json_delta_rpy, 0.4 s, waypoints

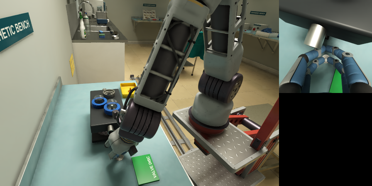R 731 -11 36, 7 -46 -88, -99 -14 0, 0, tips 18 -6 146, 18 7 146, -18 11 147, -18 -10 147. Base. Camera 851 347 490, -41 -76 -51, -89 45 6

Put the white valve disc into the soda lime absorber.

{"arm": {"position": {"x": -1.6, "y": 8.1, "z": 17.0}, "rotation": {"roll": 0.0, "pitch": 0.0, "yaw": -0.5}, "thumb": {"thumb_x": 0.0, "thumb_y": 1.5, "thumb_z": -1.4}, "index": {"index_x": 0.0, "index_y": -3.4, "index_z": -1.5}, "middle": {"middle_x": 0.0, "middle_y": -5.0, "middle_z": -2.0}, "ring": {"ring_x": 0.0, "ring_y": 5.1, "ring_z": -1.9}}}
